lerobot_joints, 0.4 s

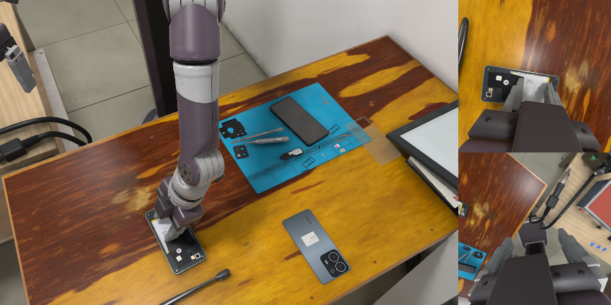R joints -15 21 35 93 0 32 15, 429 -91 975, 0 0 -100, 0 -100 0, 94. L joints 19 74 25 53 44 32 -99, 533 267 753, 17 -34 -93, -67 -73 14, 44. Torso joints 779. Camera 837 499 1511, -56 -17 -81, -30 95 1
{"right_j1.pos": -14.8, "right_j2.pos": 21.0, "right_j3.pos": 34.8, "right_j4.pos": 92.5, "right_j5.pos": -0.1, "right_j6.pos": 31.7, "right_j7.pos": 14.9, "right_grip.pos": 100, "left_j1.pos": 19.4, "left_j2.pos": 74.5, "left_j3.pos": 24.9, "left_j4.pos": 53.1, "left_j5.pos": 44.1, "left_j6.pos": 32.4, "left_j7.pos": -99.3, "left_grip.pos": 47, "t1.pos": 779.3}

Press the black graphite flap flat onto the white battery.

{"right_j1.pos": -14.8, "right_j2.pos": 21.1, "right_j3.pos": 34.8, "right_j4.pos": 92.5, "right_j5.pos": -0.1, "right_j6.pos": 31.7, "right_j7.pos": 14.9, "right_grip.pos": 100, "left_j1.pos": 19.7, "left_j2.pos": 75.7, "left_j3.pos": 24.5, "left_j4.pos": 52.2, "left_j5.pos": 44.0, "left_j6.pos": 32.5, "left_j7.pos": -99.4, "left_grip.pos": 47, "t1.pos": 779.3}
